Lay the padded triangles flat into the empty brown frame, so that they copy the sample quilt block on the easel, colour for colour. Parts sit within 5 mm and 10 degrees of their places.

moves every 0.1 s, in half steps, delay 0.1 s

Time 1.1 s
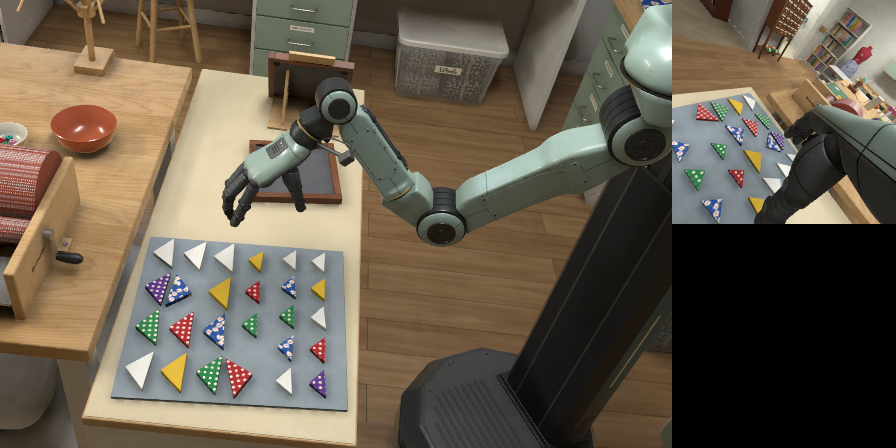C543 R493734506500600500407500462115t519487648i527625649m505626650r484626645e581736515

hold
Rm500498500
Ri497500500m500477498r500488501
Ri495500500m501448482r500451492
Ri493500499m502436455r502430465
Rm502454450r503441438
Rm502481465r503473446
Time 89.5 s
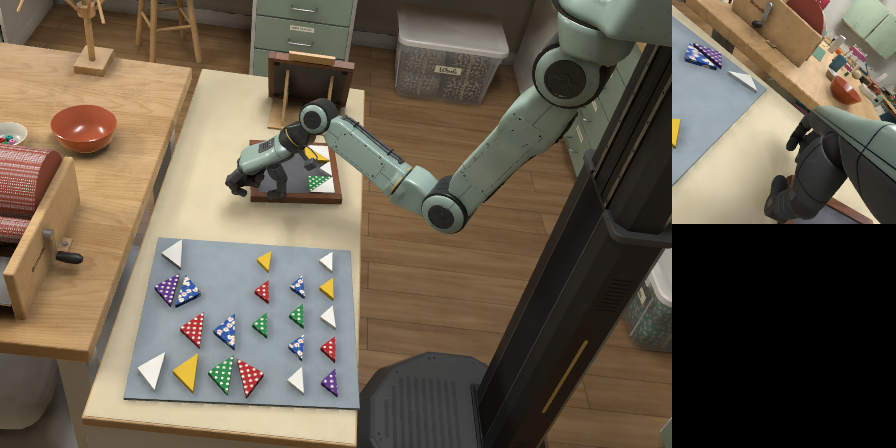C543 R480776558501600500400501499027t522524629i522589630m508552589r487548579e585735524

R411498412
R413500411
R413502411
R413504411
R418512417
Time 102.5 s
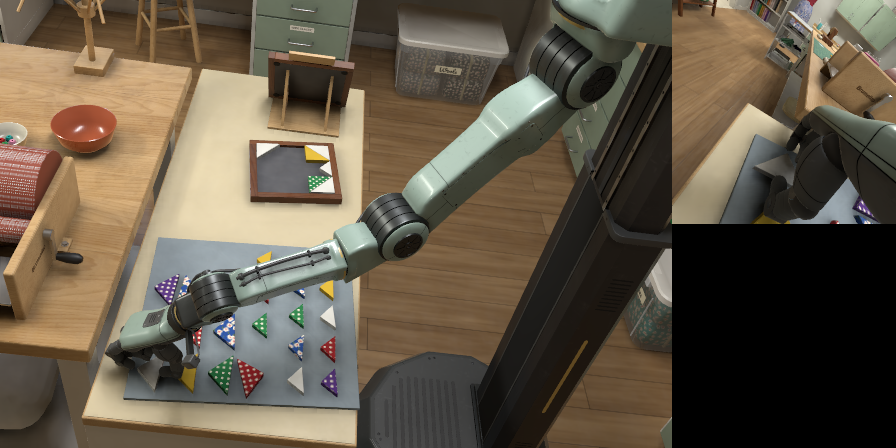C543 R443787444501600500401501516028t522523629i522589630m508552589r487548580e550712479

hold
Rt499500500
Rt499502500i500498500
Rt500505500i501495500
Rt500505500
Rt500505500i500495500
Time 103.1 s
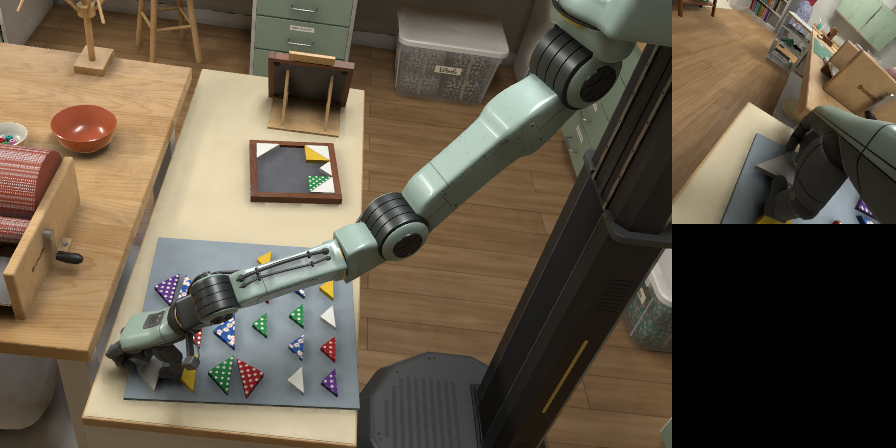C543 R444787444500600500401500516024t522526629i522586630m508552589r487548580e550712479

Rt500500499i500499499
Rt500502499i500497499m500500497r500500498
Rm500500496r500500496
hold
Rt501503499i501497499m500500496r500500496
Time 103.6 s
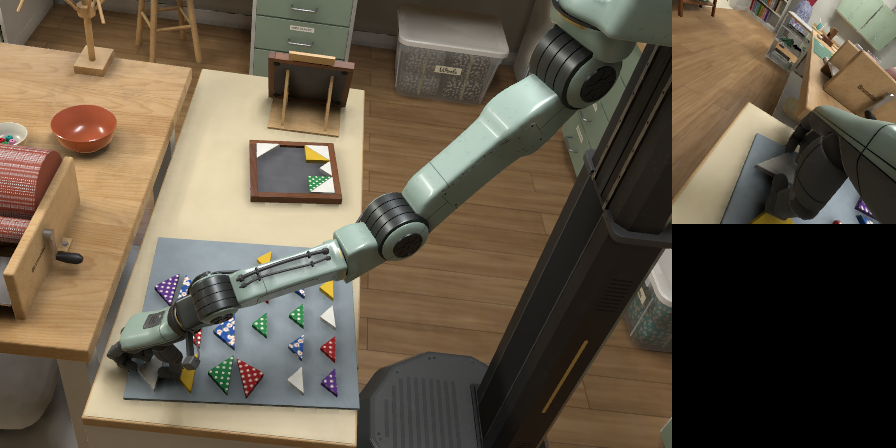C543 R444787444500600500401500516023t522527629i522584630m508552586r487548577e550712479

Rm500500496r500500497
Rt500503499m500500496r500501497
Ri500496499m500500497r500501498
R500498500
R500494500
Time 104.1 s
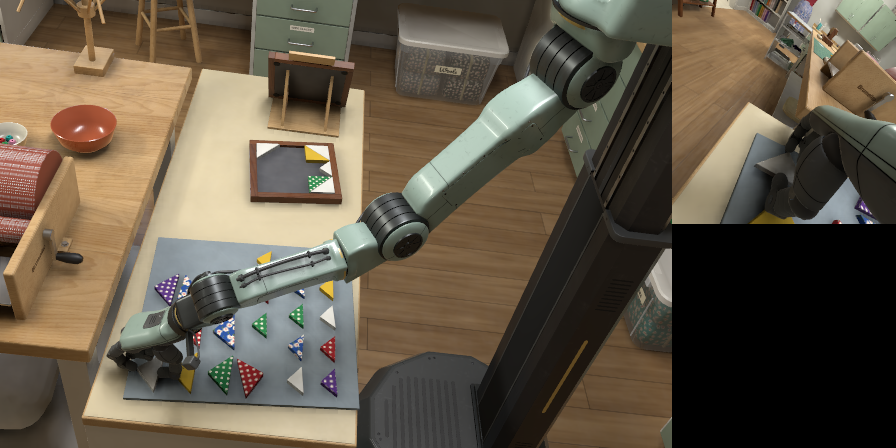C543 R444787444500600500401500516022t522527629i523584630m508553581r487549572e550712479

R500484500r500501499
R500468500
R501458506t500502499
R506460519500496500500i501497499
R512468537500492500500m500500501r500500501
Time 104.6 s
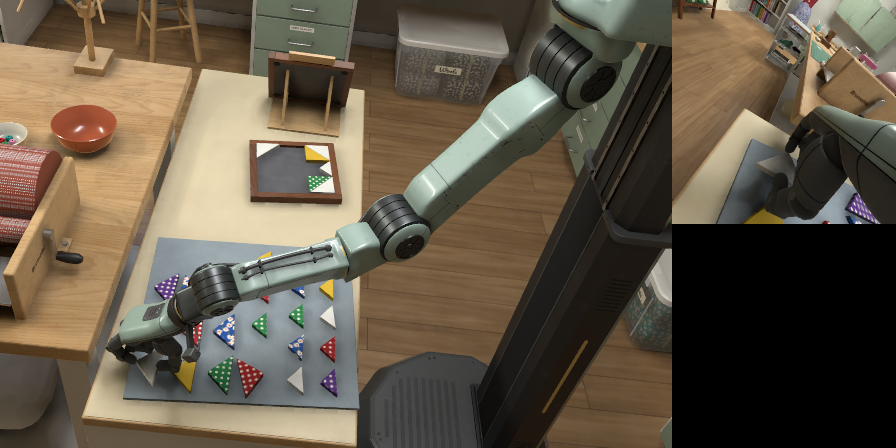C543 R444780445500600500401500516022t522527629i522584630m508553580r487550571e553715481

R521482564500488500500
R528494587500484500500i500496499
R534500603500480498500m500500499r500500499
R535502613500478498500
R537502614500478500500
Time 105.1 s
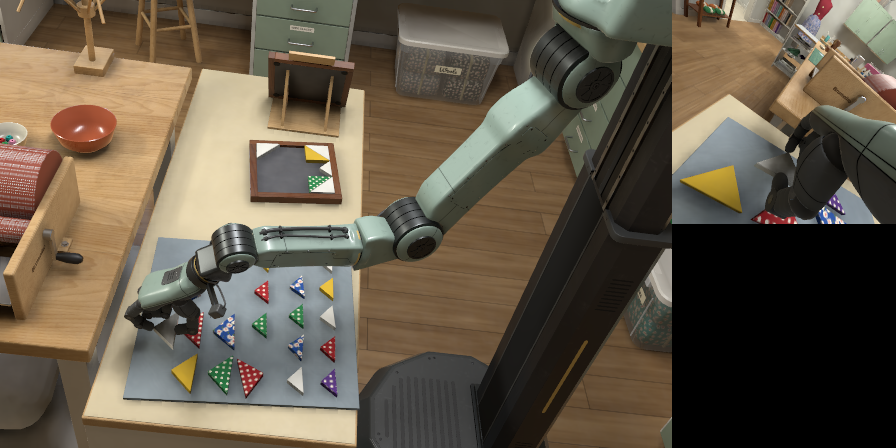C543 R451776466500600500400500501022t522528629i522584631m508553581r487550572e565727496

R537502614500478500500
R537502612500478498500
R537502614500478498500
R537502614500478498500
R537500612500478498500
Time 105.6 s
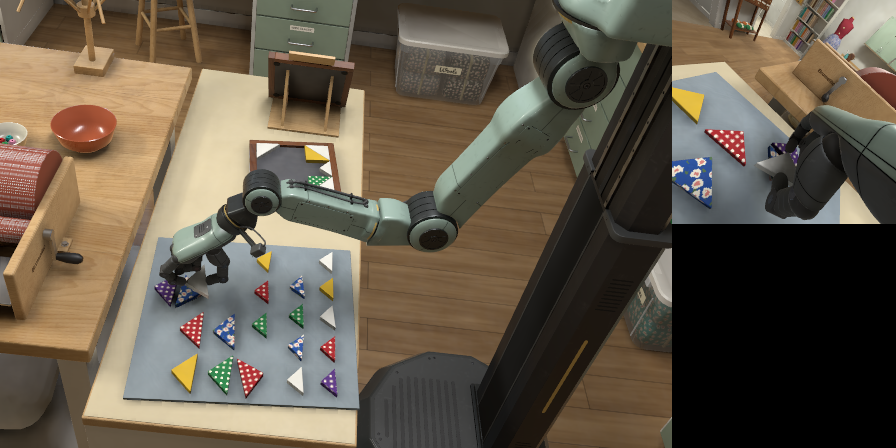C543 R461776498499600500402499479022t522528629i522584631m508553580r487550571e576733510

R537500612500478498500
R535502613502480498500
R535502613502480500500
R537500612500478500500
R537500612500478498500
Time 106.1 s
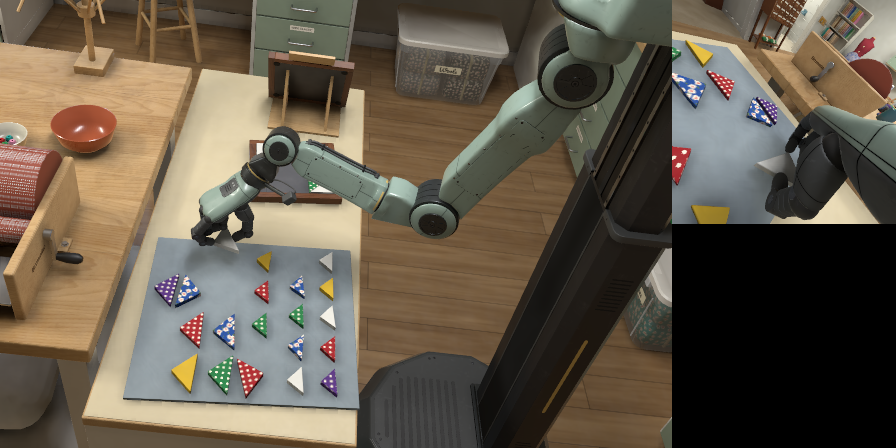C543 R472776530499600500409499459022t522528629i522584631m508553580r487550571e579733522

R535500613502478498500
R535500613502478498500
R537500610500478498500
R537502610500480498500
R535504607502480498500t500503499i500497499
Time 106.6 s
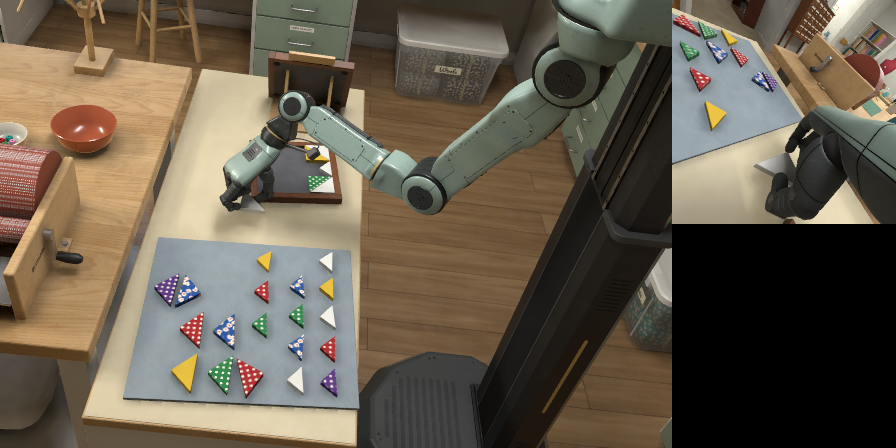C543 R482776561499600499420499440019t522529628i523581630m508553580r487550571e574728537

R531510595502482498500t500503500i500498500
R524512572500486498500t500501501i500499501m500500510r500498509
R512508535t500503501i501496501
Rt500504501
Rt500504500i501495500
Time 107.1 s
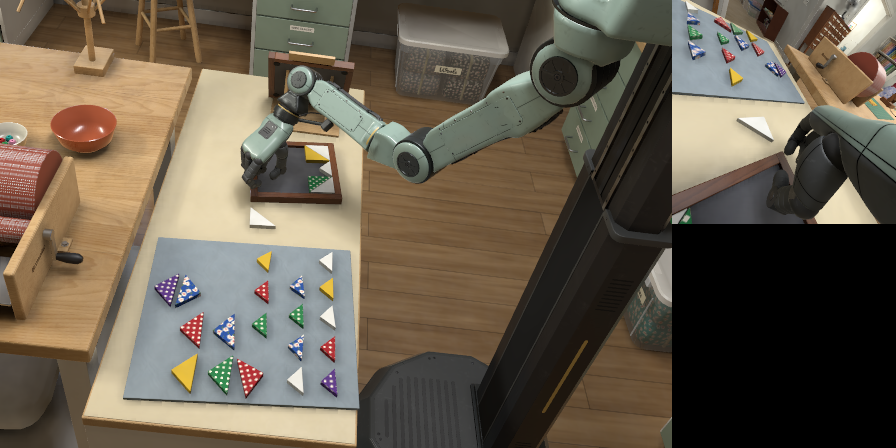C543 R488779579500600499428499431014t523532629i524577630m508552589r487548579e571722548

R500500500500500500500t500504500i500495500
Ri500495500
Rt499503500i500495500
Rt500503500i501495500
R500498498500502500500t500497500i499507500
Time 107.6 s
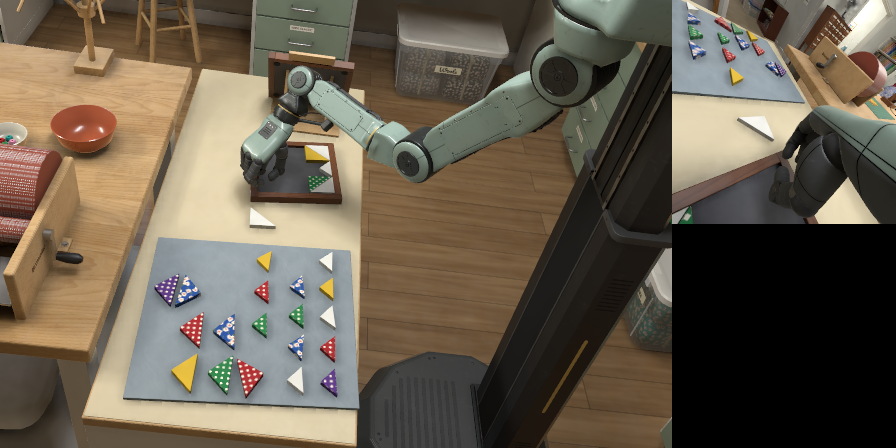C543 R488779580500600499428499431005t522538629i524570631m508552590r487548580e571722548

R500498496500506500500t500493500i498512500
R499500494500518500500t500490500i498515500
R499502488500534500500t500491499i499512500
R500502482500550500500t500492500
R500500480502562500500
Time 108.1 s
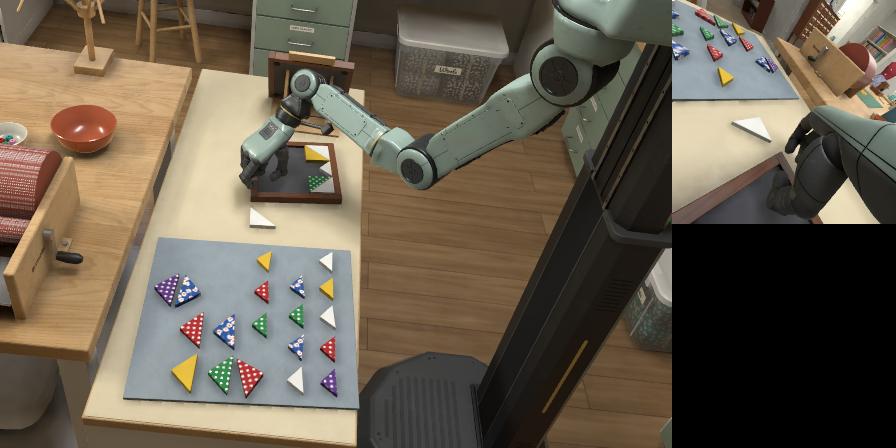C543 R488779578500600499415499447023t522528628i523586631m508553590r487548580e577728541

R499500478502566500500
R497500478500566502500
R495500478500566502500
R498500480502562500500
R498500482502558500500
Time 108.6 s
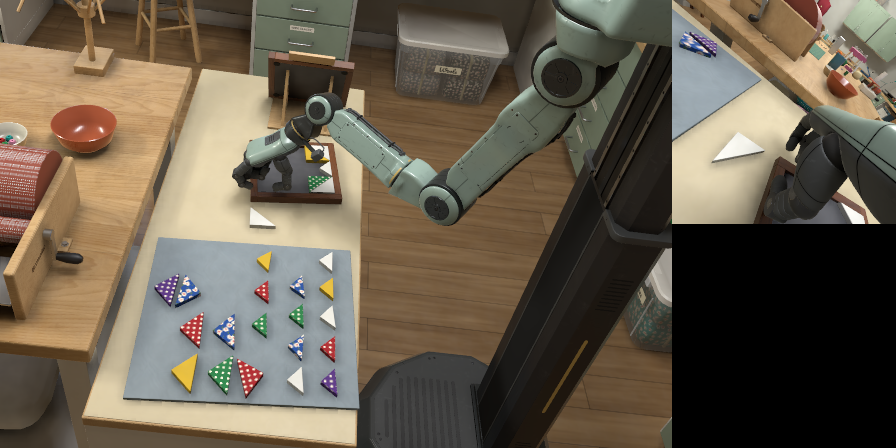C543 R487779572500600499400500507027t522524629i522588631m508553590r487548580e589736526

R498502482502556500500
R498502480502556500500
R498500480500556500500
R496500482500554500500
R498502482502554500500
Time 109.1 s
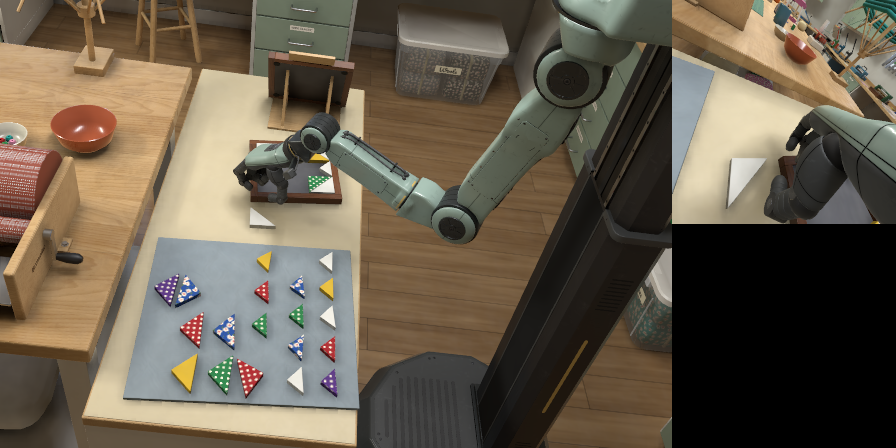C543 R487778567499600499419500558027t522524629i522588631m508553590r487548580e592737519

R498502482502558498500
R496500480500560498500
R495500478500562500500
R495500478500566498500
R497500478500568498500
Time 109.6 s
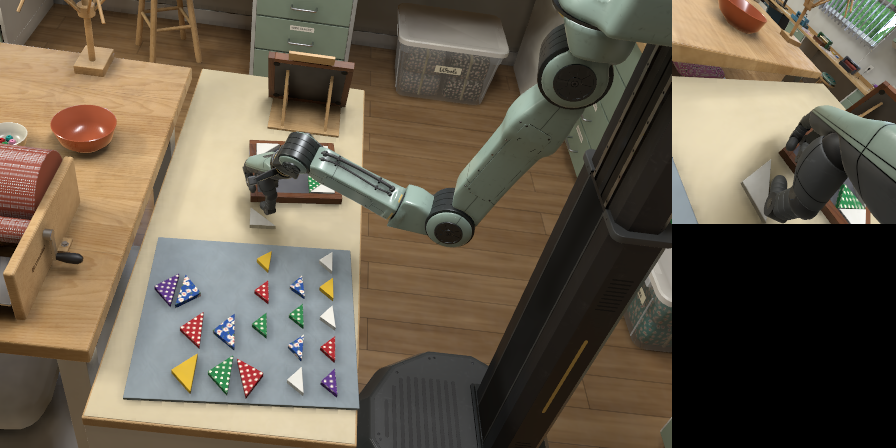C543 R486779562499600500464499593027t522524629i522588631m508553590r487548580e583735516

R495500478500570498500
R495502478500570498500
R495504476498568498500
R497510478498566498500
R498516480498562496500
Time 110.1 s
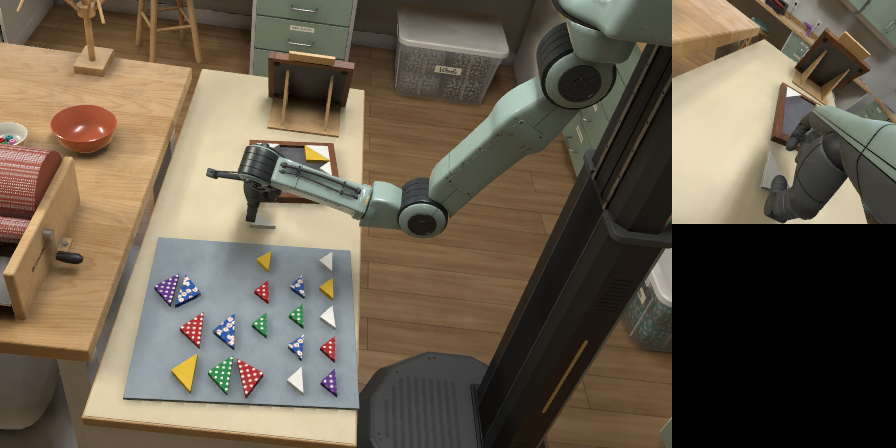C543 R485780556498600501529500596027t522524629i522588631m508553590r487548580e565727514

R498518484498550496500
R499518490498532498500
R499516494498516498500
R500510498
hold
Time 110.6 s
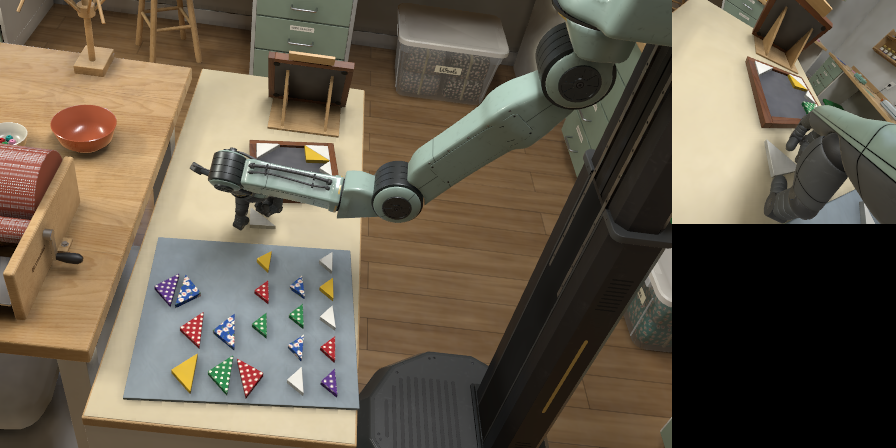C543 R485784553500600501559499581027t522524629i522588631m508553590r487548580e555721515

hold
R502502502
R505512506
R507520509
R507520507
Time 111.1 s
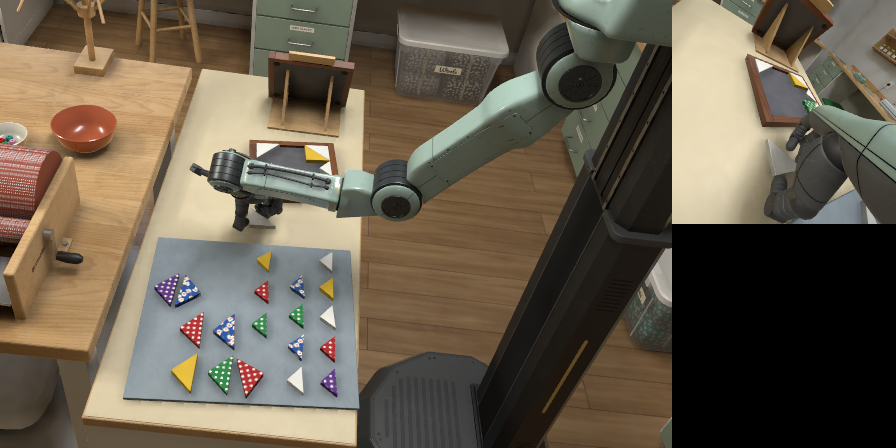C543 R486786553500600500559500581027t522524629i522588631m508553590r487548580e556722516

R502516504
R500510500
hold
hold
Rt500502500i500498500
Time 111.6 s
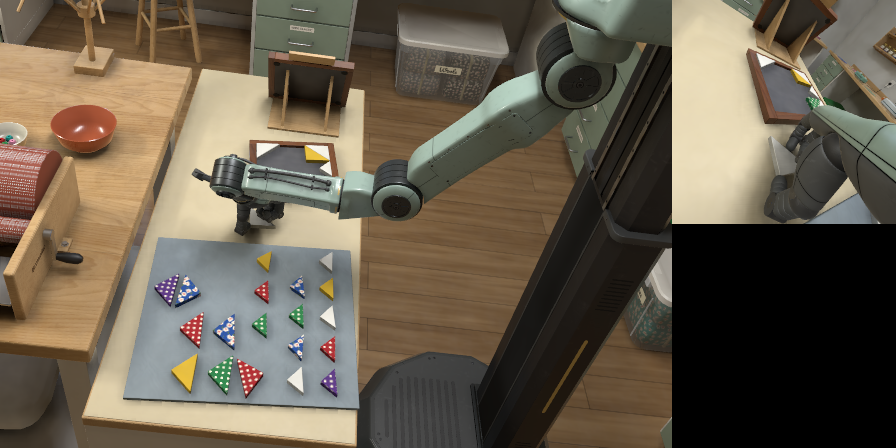C543 R486789554500600500559500581027t522524629i522588631m508553590r487548580e556722516

Rt500505500i500495500
Rt500505500i500495500
Rt500504500i501495500
Rt500501499i500498499m500500499r500500499
Rt500502499m500499496r500500496
hold
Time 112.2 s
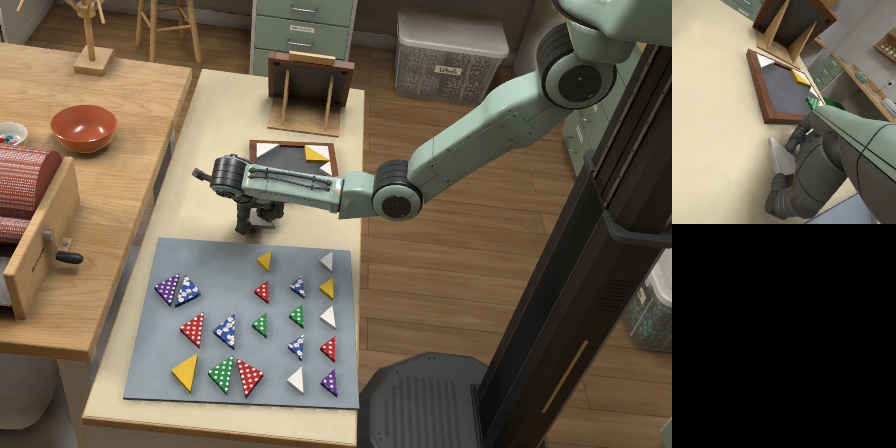C543 R486789554500600500559500581023t522527629i522584631m508552589r487548579e556722516

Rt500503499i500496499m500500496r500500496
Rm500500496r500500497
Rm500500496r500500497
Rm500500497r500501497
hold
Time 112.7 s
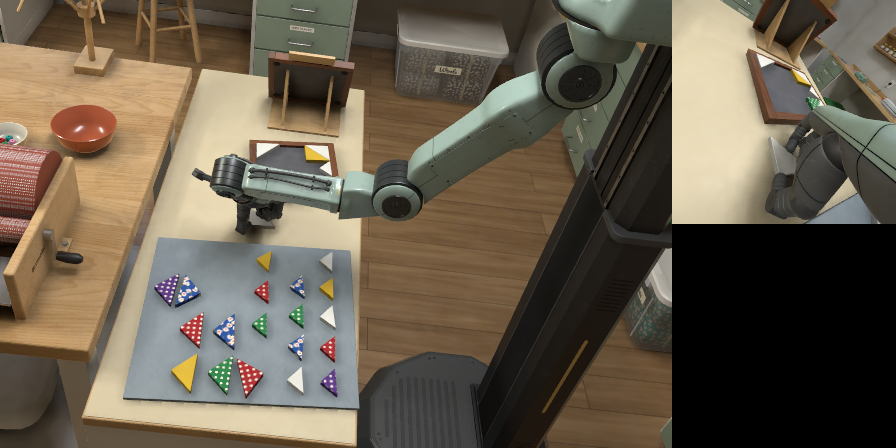C543 R486789554500600500559500581022t522527629i522584631m508552582r487549573e556722516

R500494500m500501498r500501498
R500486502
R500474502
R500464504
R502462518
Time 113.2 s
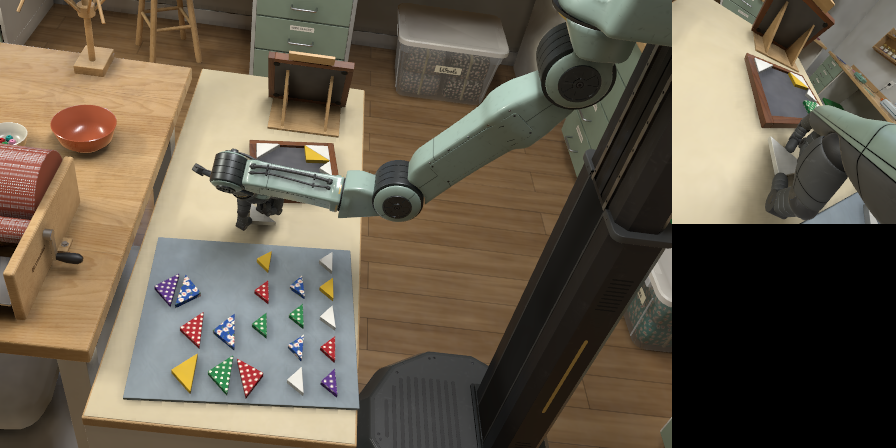C543 R486784554500600500559500581020t522529628i523582630m508553580r487550571e557722516

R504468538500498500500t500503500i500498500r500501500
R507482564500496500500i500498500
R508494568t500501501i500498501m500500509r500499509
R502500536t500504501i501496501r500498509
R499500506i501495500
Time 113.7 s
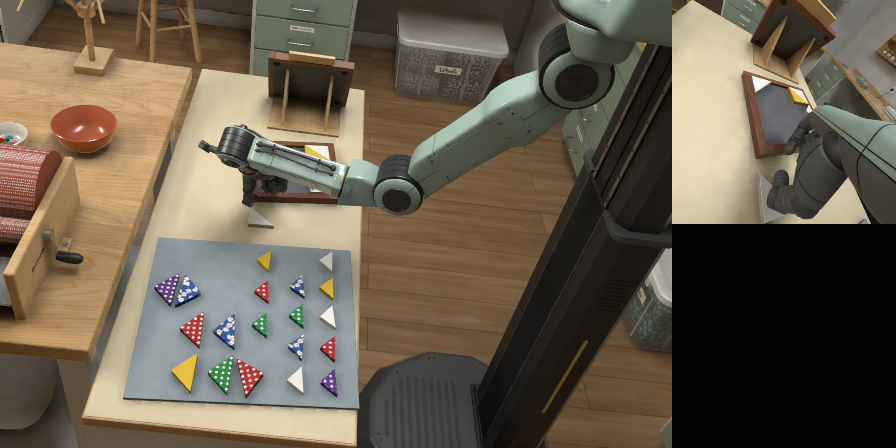C543 R488779567500600500557500582015t522532629i523578631m508553587r487549578e557722521

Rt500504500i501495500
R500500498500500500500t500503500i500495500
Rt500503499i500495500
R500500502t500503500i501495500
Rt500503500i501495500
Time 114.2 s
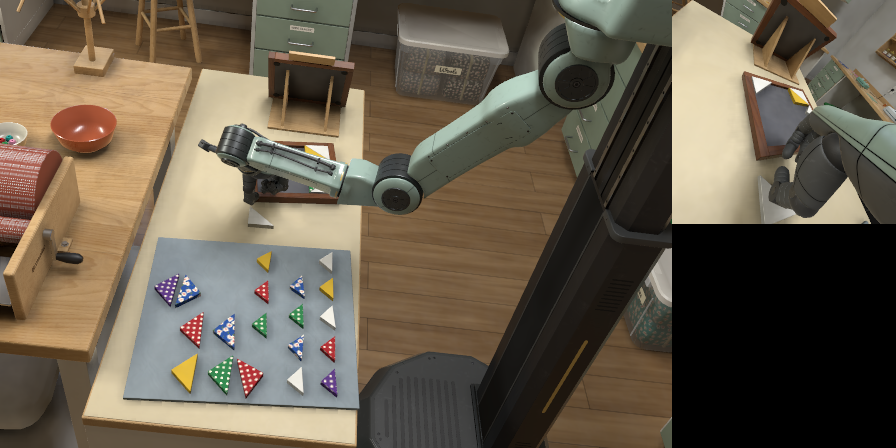C543 R487779567500600500557500582005t523538629i524570631m508553589r487548580e557722521

R499500494t500497500i499508500
R498502486500502500500t500493500i498513500
R493508471500504500500t500489500i498515500
R486514447500508500500t499491499i498512499
R485518439500508500500t499492500
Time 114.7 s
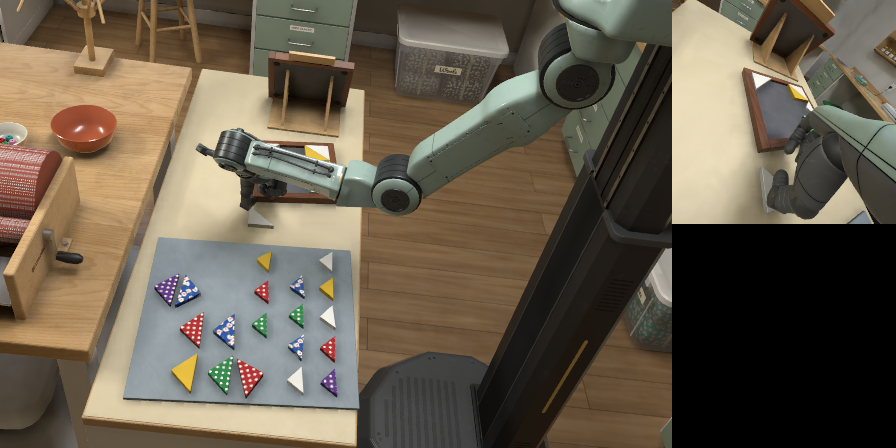C543 R486781560500600500560500580021t522528629i523584631m508553589r487548580e555721519

R488518451500506500500
R493514471500504500500i500501500
R497508488
hold
hold
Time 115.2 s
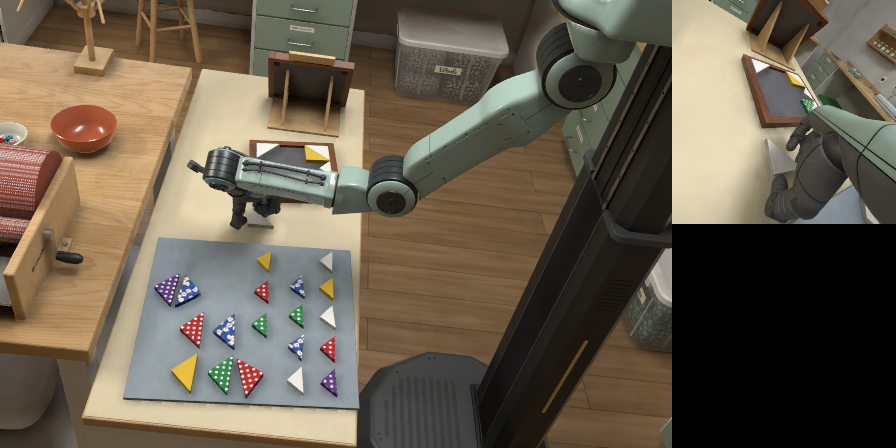C543 R484784553500600500563500578028t522524629i522588630m508553589r487548580e553719516

R502502500
hold
hold
R503510508
R508520513
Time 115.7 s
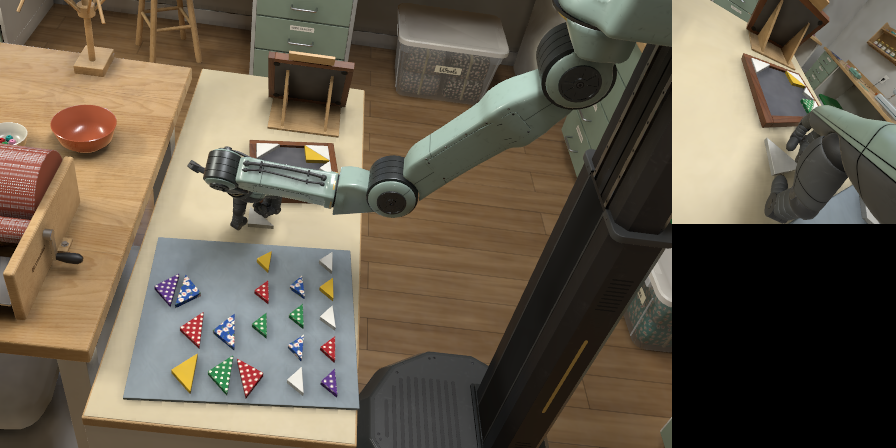C543 R484785554500600500563500578028t522524629i522588630m508553589r487548580e553720516

R507522509
R502516502
hold
R500502500
Rt500502500i500499500
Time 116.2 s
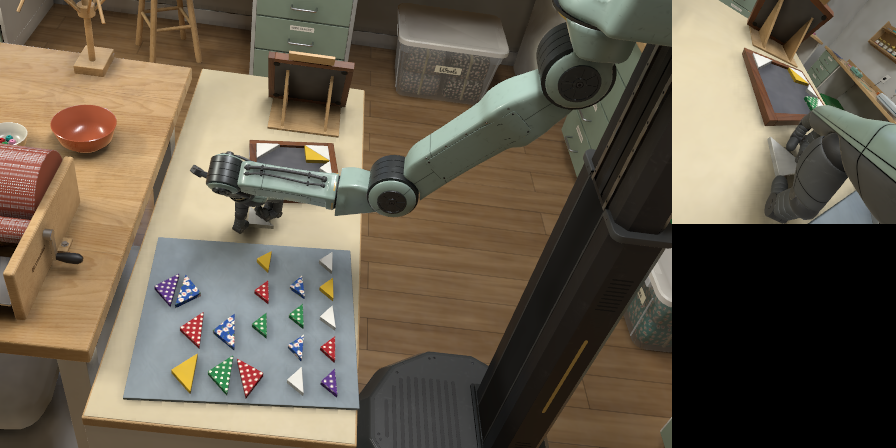C543 R485789555500600500563500578028t522524629i522588630m508553589r487548580e554720517

Rt501505500i501495501
hold
Rt500504500i500495500
Rt500500499i500499499
Rt500501499i500498498m500499497r500500497
Rm500500496r500500496
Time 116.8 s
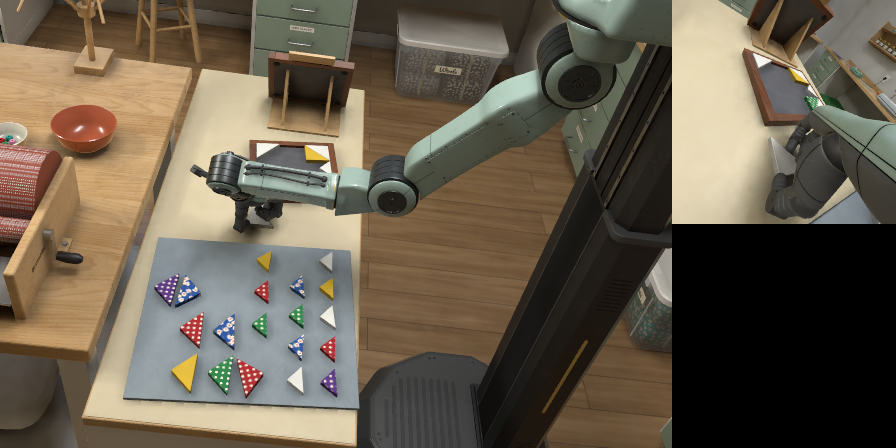C543 R485789555500600500563500578023t522527629i522585630m508553588r487548579e554720517

Rt500503499i500497499m500500496
Rm500500496r500500496
Rm500500496
Rm500500496r500501497
R500498500t500502500r500501498
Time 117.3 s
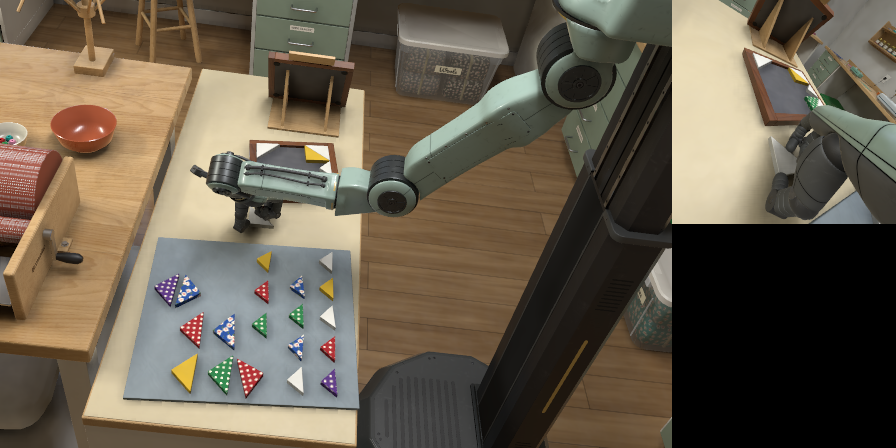C543 R485789555500600500563500578022t522528628i522585630m508553581r487549573e554720517

R500494500
R500488500
R500474500
R500462504500498500500
R502462518
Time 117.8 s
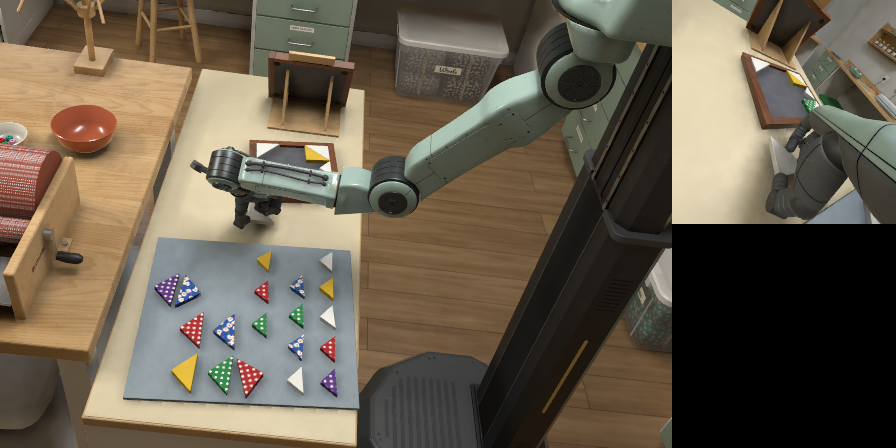C543 R485784555500600500562500578022t522527629i522584630m508553580r487549572e555720517

R504468538500496500500
R509482563500494500500
R512496583500492500500
R512502589500492500500
R511504581502492500500
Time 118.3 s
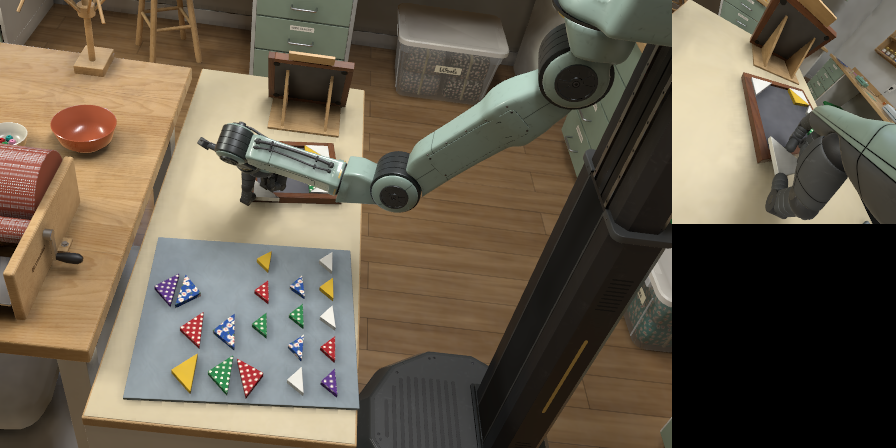C543 R488779573500600499557501582022t522527629i522584630m508553580r487549572e557721524

R509506557502494500500
R506506534
R502504514
hold
R500500500
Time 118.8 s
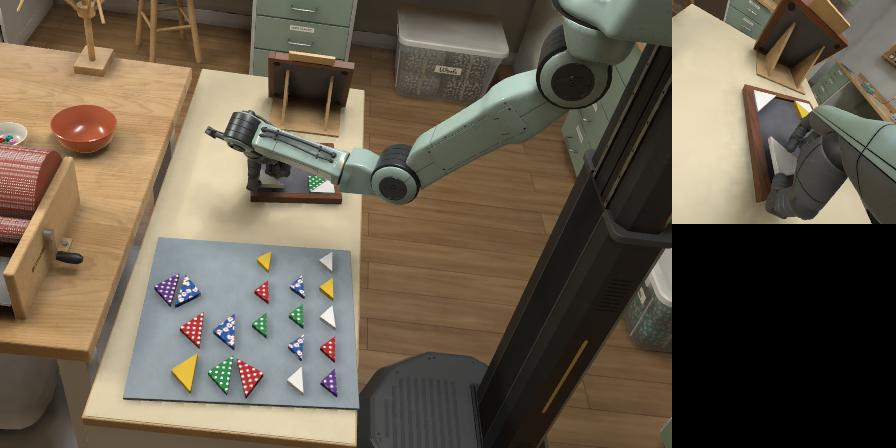C543 R489781582500600500555500583022t522527629i522584630m508553580r487549572e557721528

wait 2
R500502500
R500506500
R500510500
R500510500
R502510500
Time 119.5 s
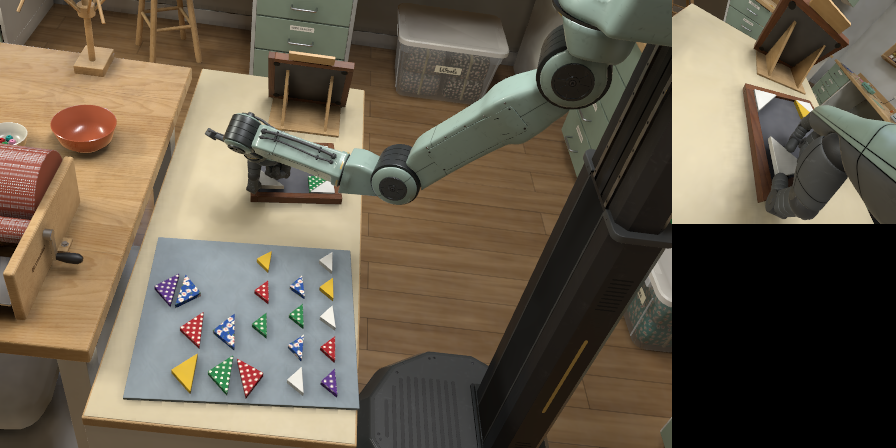C543 R489782582500600500555500583022t522527629i522584630m508553580r487549572e557721527

R502510498
R500510498
R498508498
R498504498
R498500496
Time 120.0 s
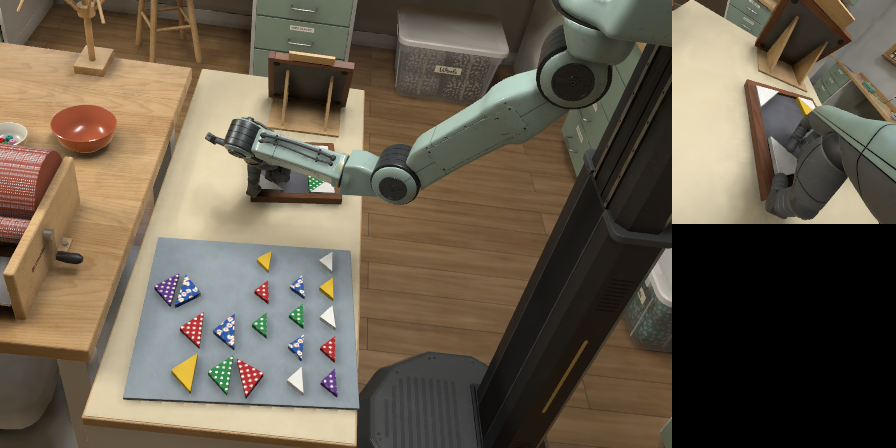C543 R489785582500600500555500583022t522527629i522584630m508553580r487549572e557720527

hold
hold
hold
Rt500501500i500499500
Rt501500500i500499500
Rt500499500i500501500
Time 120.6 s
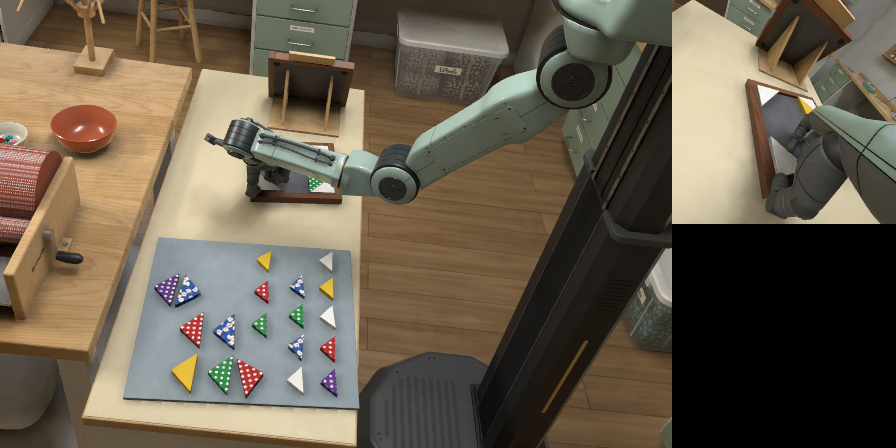C543 R489785581500600500555500583022t522527629i522585630m508553580r487549572e557720527

hold
Rt500498500i500502500
Rt500497500i500504500m500500504r500499504
Rm500500507r500499506
Rm500500507r500499506
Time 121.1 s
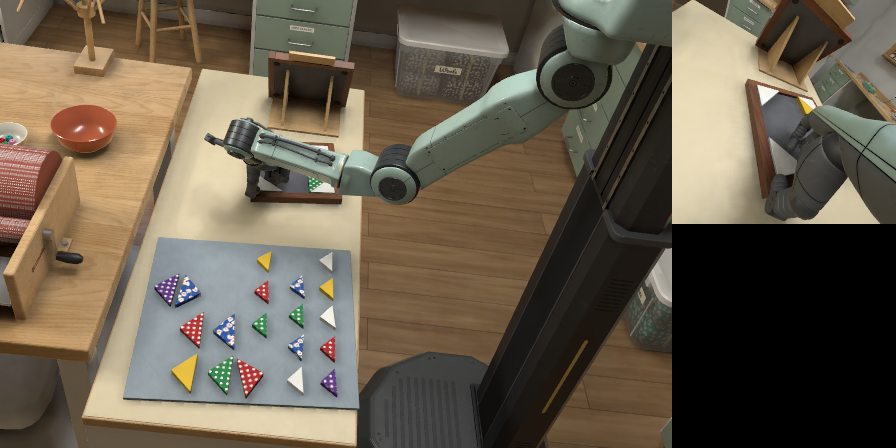C543 R489785581500600500555500583027t522524629i522588630m508553583r487549574e557720527

Rm500500505
Rr500500502
hold
hold
R500496500
R500488500
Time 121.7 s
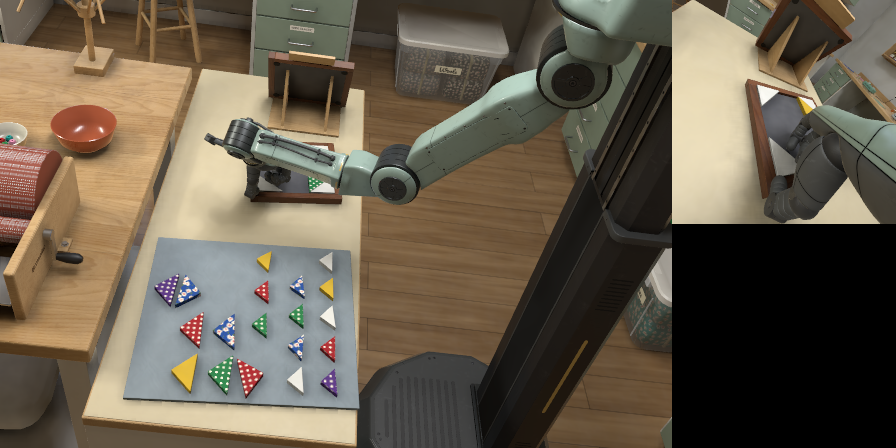C543 R489785581500600500555500583028t522524629i522589630m508552589r487548579e557720527

R500476500500498500500
R502468496500496500500t500502500i500498500
R507468477500486500500t500506500i500495500
R511474456500474500500
R516484434500460500500i500495500
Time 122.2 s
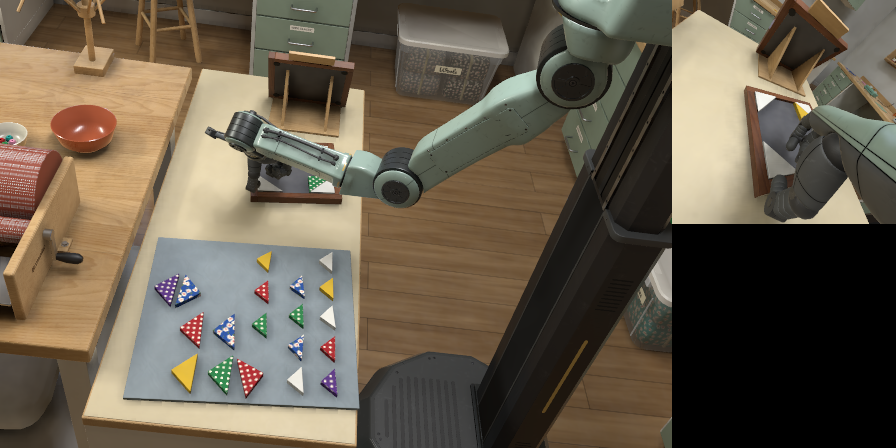C543 R489778578500600500548500588023t522527629i522586630m508552589r487548579e562725524

R521494417500450500500
R525500404500442500500t500498500i500499500
R528502392500434498500t500500499i500498499m500500498r500500498
R529502384500428498500i500499500m500500501r500500501
R529502382498426500500t500500499i500499500m500500501r500500501
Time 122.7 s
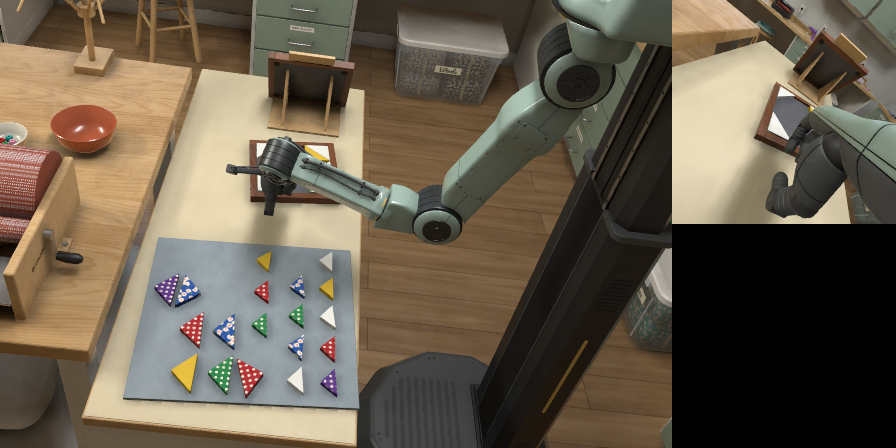C543 R496776553500600501496499600019t522529629i523582630m508553588r487548579e588737511

R531502382498426500500t500502500i500498500m500500498r500501498
R531502382498426500500t500501500i500501500m499500500r500501500
R529502382498426500500m500500501r500500501
R529502382498426500500m500500502
R531504382496426500500
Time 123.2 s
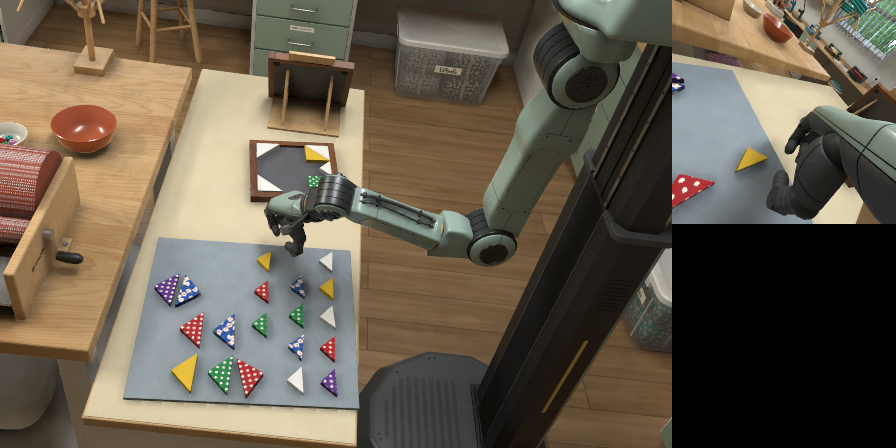C543 R504776520500600502432499574018t522531628i523582630m508552589r487549580e613741509

R530506380496426500500
R529510384498428500500
R526518392498434498500
R520524413496446498500
R513526442496464500500
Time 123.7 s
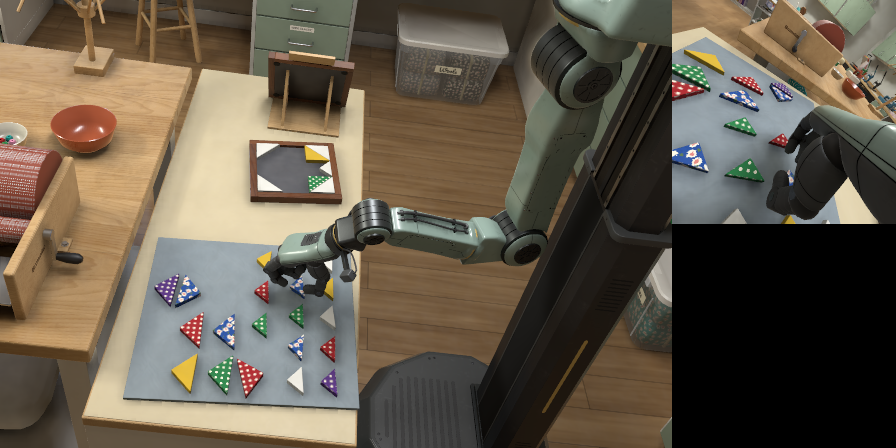C543 R512779490500600502401500517018t522530628i523582630m508552590r487549580e624740511

R508520469496480500500
R505514487
hold
hold
hold
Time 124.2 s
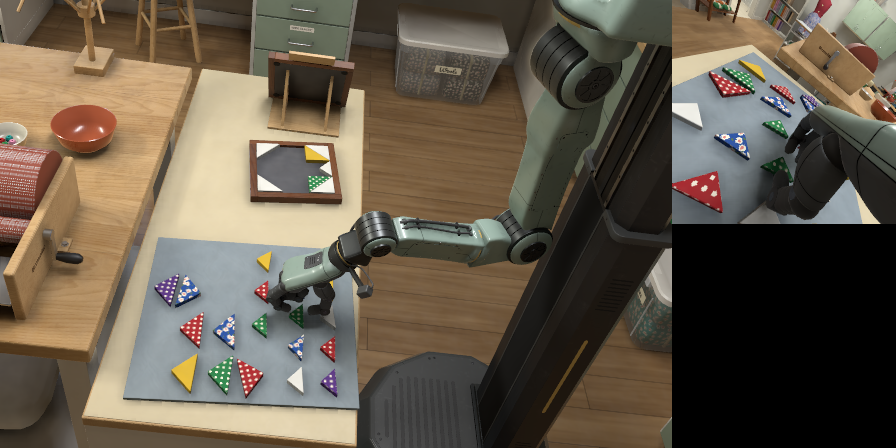C543 R513783484500600500400500504018t522530628i523582630m508552590r487549580e625740512

R496512498
R492522499
R492520499
R498516500
hold
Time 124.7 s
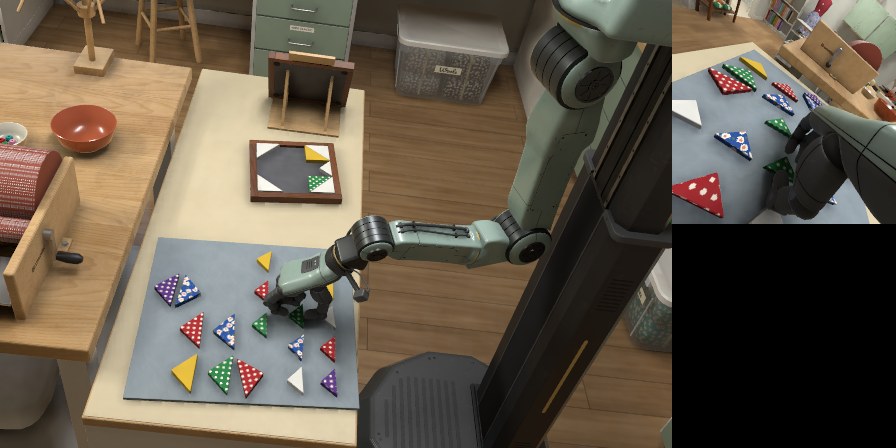C543 R512786483500600500400500504018t522530628i523582630m508552590r487549580e624740512

hold
R500500500
Rt500503500i500497500
Rt500504500i501495500
hold
